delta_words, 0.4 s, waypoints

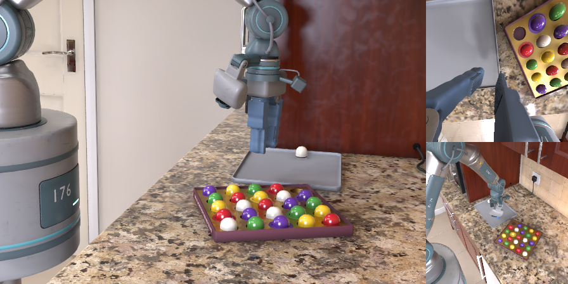R 99 282 1162, -1 100 -1, -57 -1 -82, 27. Camera 361, 1 23 97, 100 -2 0

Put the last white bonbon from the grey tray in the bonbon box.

R right 73 down 2 away 136 tipaway 0
